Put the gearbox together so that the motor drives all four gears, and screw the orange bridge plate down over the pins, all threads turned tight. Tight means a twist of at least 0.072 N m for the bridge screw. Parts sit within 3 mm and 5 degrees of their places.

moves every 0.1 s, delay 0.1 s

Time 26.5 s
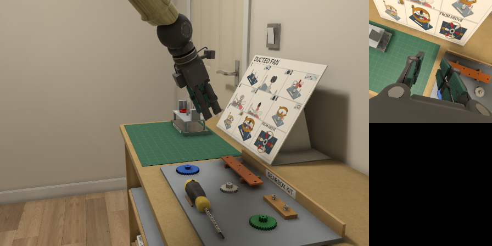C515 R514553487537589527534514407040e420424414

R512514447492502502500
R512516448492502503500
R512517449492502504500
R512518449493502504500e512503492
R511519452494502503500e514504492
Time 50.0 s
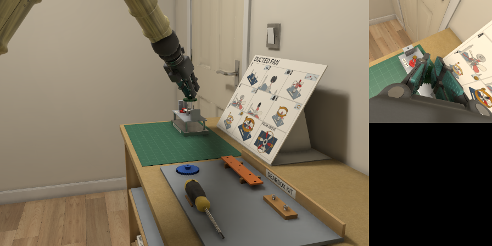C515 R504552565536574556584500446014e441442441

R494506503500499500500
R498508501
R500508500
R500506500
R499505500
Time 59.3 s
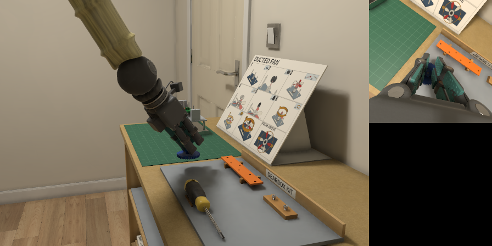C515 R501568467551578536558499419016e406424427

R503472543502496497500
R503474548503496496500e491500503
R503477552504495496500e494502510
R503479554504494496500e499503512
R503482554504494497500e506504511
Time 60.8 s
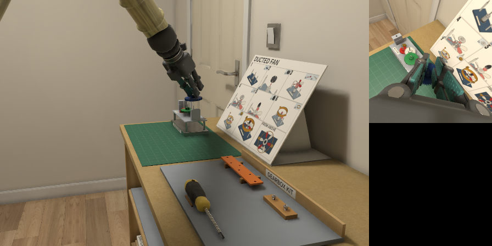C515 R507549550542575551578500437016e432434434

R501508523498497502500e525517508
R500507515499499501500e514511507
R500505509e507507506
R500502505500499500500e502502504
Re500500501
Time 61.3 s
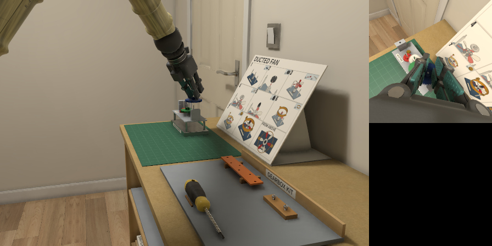C515 R507553559537578550580500440016e444442438

hold
hold
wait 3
R499503500
R499506500
R500507500
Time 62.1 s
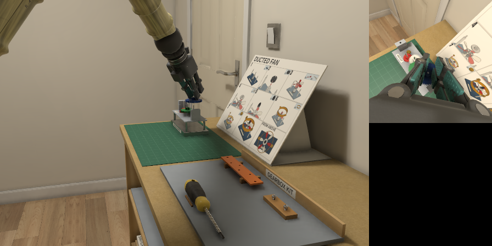C515 R507553560537578550580500440016e444442438

R500507500
R500506500
R499506500
R499505500
R500505500500500501500
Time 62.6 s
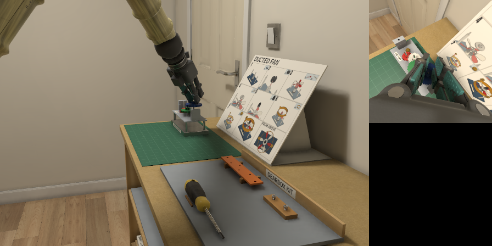C515 R507557559537578550580500441016e444443441

hold
hold
hold
R499503500
R499506500
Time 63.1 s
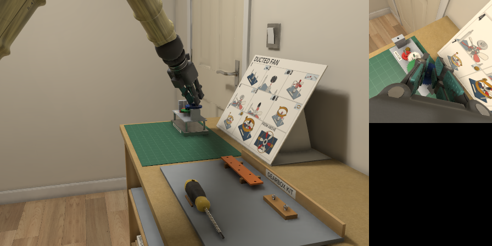C515 R508558559536578550580501441016e445444441

R499508500
R500507500
R500505500
R500504500
hold
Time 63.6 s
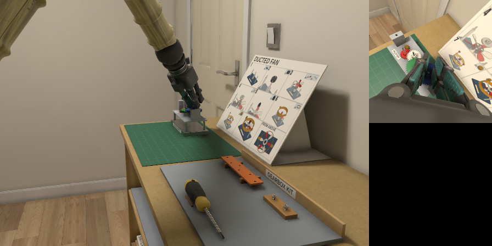C515 R508562559536578550580501441016e444445443

hold
R499502500500500500510
R499502500500500500506
hold
hold
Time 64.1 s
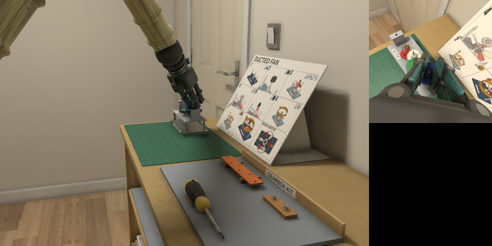C515 R507562559537578550580501441023e444444443

R500498500
R500492500
R500485500500500500517
R500479500
R500481500
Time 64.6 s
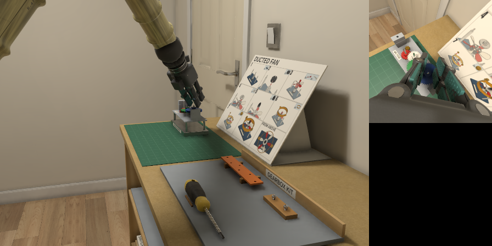C515 R507559559537578550580500441027e444444441

R500487501
R500493501
R500497500
hold
hold
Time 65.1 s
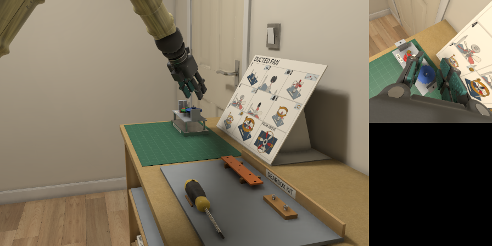C515 R508553560537578550580501441040e445443437

hold
R501497495500502502515
R502494488500505504500
R505490476500510508500
R508489465500516512500
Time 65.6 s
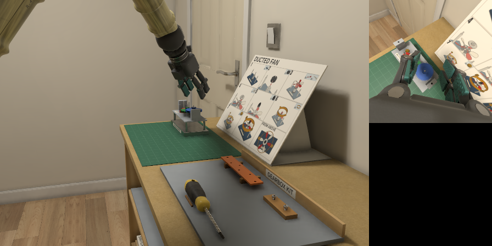C515 R508551556536580548577504436055e446442435

R511489456501522514500
R512492451501526515500
R511495449503528513500
R512497449505530511500
R512499449506530510500e476484487
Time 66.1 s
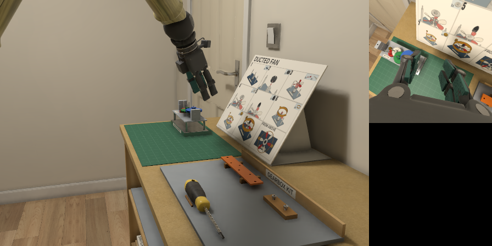C515 R514547531534587537539523411055e445437420

R512501450507530510500e477486489
R513504450508531510500
R513505450508531509500
R512507450508530509500
R512509451508530509500
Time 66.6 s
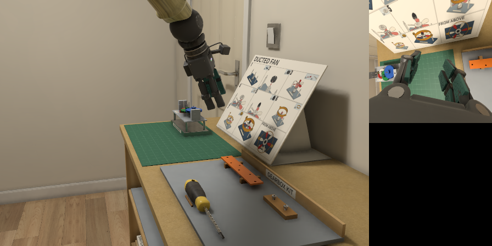C515 R521548504537588530481539410055e434430413

R512512451506530510500
R512515452504529512500
R511518453502528515500
R510520455499527517500
R509521460496524519500
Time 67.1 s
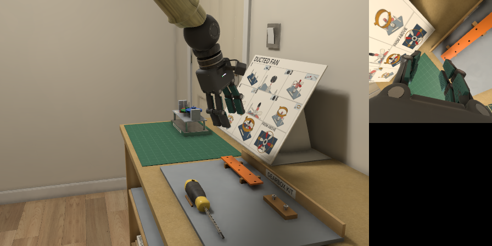C515 R527556478530593520429535439055e433428408

R507522465494521519500e521512510
R507521469493518516500e520513515
R506520473493515514500e520513514
R504517479494511510500e517511511
R503515483495508507500e513509509
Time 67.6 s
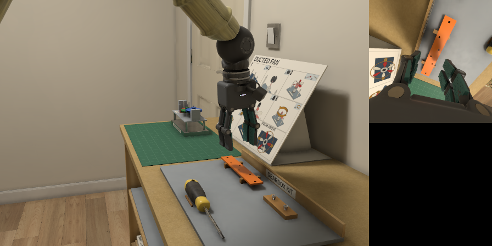C515 R531567460504600504406505467055e444434411

R502510489497505504500
R501505494499503501500
R500502497
hold
hold
